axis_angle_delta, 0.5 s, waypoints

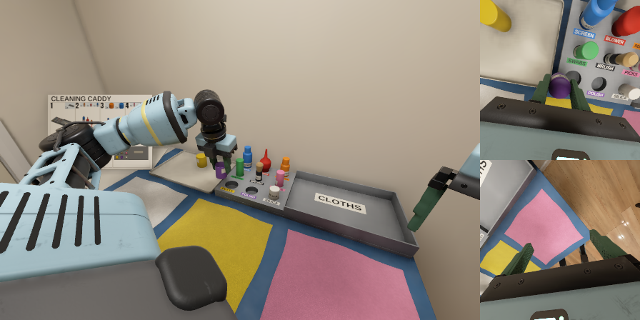R 498 19 203, 0 0 -100, 0 -100 0, 110. L 431 523 89, 19 11 -98, 49 -87 -1, 37. Base. Head 55 30. Camera 190 74 408, 50 71 -50, 82 -57 0

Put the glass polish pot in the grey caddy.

right position: 0.0 0.0 0.0
left position: 4.6 -7.9 -0.7; rotation: -0.93 -0.15 -0.33 0.3; gripper: 3.3
base: 0.0 0.0 0.0
head: -0.1 0.0
